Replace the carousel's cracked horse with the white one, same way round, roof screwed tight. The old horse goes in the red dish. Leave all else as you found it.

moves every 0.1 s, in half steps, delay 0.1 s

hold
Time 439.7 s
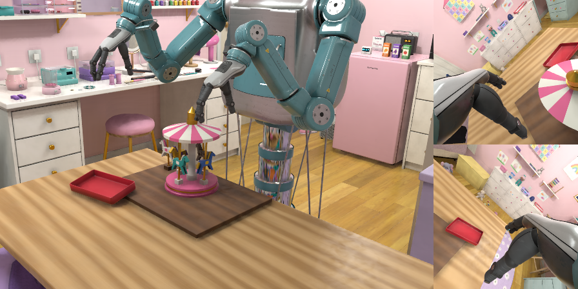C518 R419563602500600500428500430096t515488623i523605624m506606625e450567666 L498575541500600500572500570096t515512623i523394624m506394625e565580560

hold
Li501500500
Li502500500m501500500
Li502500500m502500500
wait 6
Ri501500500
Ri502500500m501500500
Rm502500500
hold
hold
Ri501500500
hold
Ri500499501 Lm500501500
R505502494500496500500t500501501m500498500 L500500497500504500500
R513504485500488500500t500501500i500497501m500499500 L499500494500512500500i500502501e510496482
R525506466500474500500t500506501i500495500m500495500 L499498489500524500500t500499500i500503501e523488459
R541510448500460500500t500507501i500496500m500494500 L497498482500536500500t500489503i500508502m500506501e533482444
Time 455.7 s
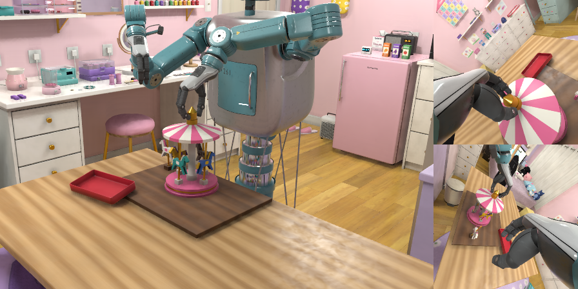C518 R437570626500600500519500402046t515516625i524577625m506577625e432579691 L481584570501600500579499562032t515477625i524430626m506430625e569519571

L500500497502584501500i499500500
L500500497502582501500
Re500498500 L497498497502580501500e502544491
L498500499502584501500e487566487
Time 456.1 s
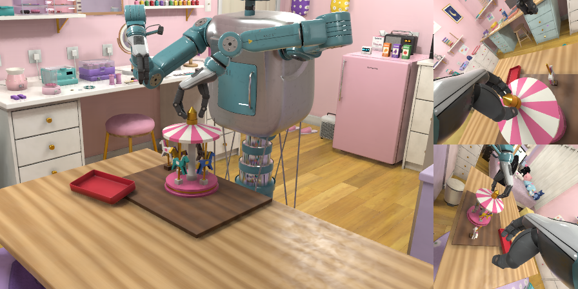C518 R437570626500600500519500402046t515516625i524577625m506577625e432579691 L481584570501600500600499505032t515476625i524430626m506430625e576524570

L500500500500592500500e466574488
L501502498500600500500
L500500500500606500500
L499502502500612500500t500496500i500504500m500503501
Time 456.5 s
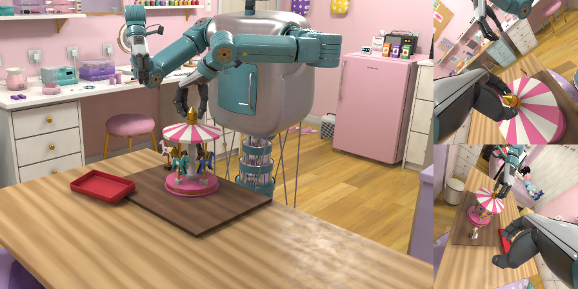C518 R437570626500600500519500402046t515516625i524577625m506577625e432578692 L481584569501600500582500442032t515476625i523430626m506430625e570537568

L497502500500616500500t500495500i500506500m500504501
L497500500500612500500t500495500i500506500m500505500
L500500500500590500500t500495500i500500499m500500499e400490529
L501500498498564499500t500495500
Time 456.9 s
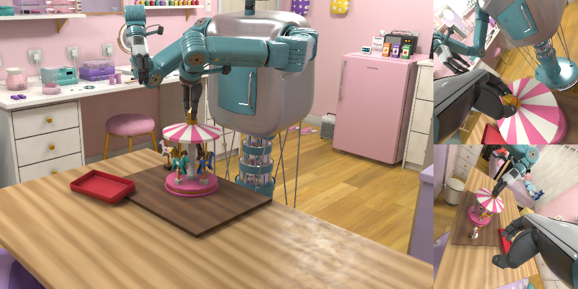C518 R437570626500600500519500402046t515516625i524577625m506577625e432579692 L481584570499600502516502401023t515472625i524434626m506434626e548540571

L501498498496536499500t500495499i500505499m500503499
Lt500491497i499509499m500508498
L500500500t501487495i499510498m500510497
L501500498498496499500t500489496i499507498m500507498
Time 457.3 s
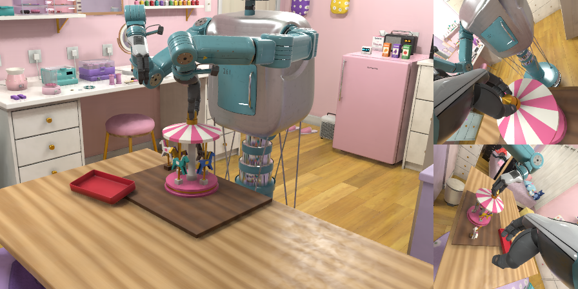C518 R437570626500600500519500402046t515516625i524577625m506577625e432579692 L481584570500600501494501400021t516470625i524435626m506435625e538539575

L500500497498476499500t501488496i499507498
L500500497498448499500t501487496i499508498
L500500497500418500500t501485496m500508498
L500500497500396500500t502484495i499509497m500508497e614498472
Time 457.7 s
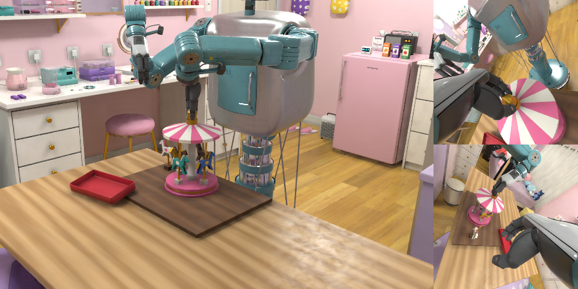C518 R437570626500600500519500402046t515516625i524577625m506577625e432579692 L481584570501600500518500402020t515470624i524435625m506435625e543539573

L503502497499384502500
L503502497499384502500m499508497
L500502497502390501500e592476498
L500502497502398501500
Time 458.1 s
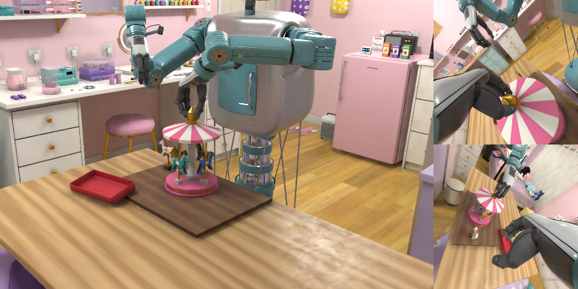C518 R437570626500600500519500402046t515516625i524577625m506577625e432579692 L481584570501600499583499444019t515470624i525435625m506436625e566539568

L500502497499404502500
L500502497499408502500e532470506
L500502497500412500500
L500502497500414500500e492468504
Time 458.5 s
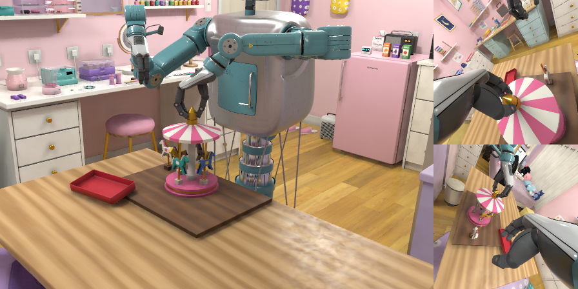C518 R437570626500600500519500402046t515516625i524577625m506577625e432579692 L481584570501600500600499508019t516470624i525436625m506437625e577532569

L500502497500412500500
L500502497499406502500
L500502497500394500500e434476505
L498502496498386499500m500505498
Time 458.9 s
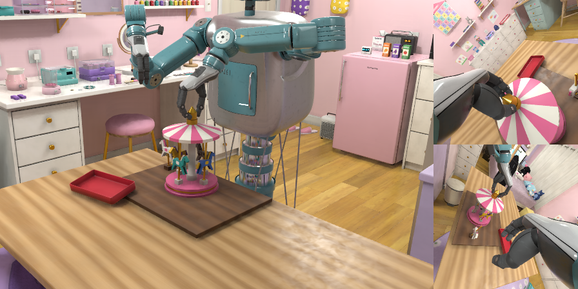C518 R437570626500600500519500402046t515516625i524577625m506577625e432579691 L481584570500600501580499560019t516470624i525436625m506437625e572527569

L498500496498384499500e395478514
L500500497498384499500
L501500496498384499500e395494527
Re499500502 L501502498500384497500e398478538
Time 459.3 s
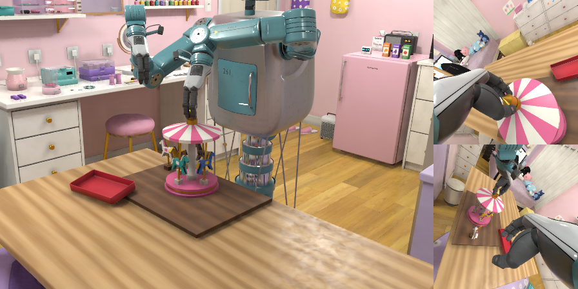C518 R437570626500600500519500402046t515516625i524577625m506577625e432579692 L481584570499600501501499600019t515471624i525437625m506437625e553523572

Re497500503 L501502498500382497500e404466550
L501500498500392497500e418472549
L500500497498416499500e441482540
L503500497498444499500
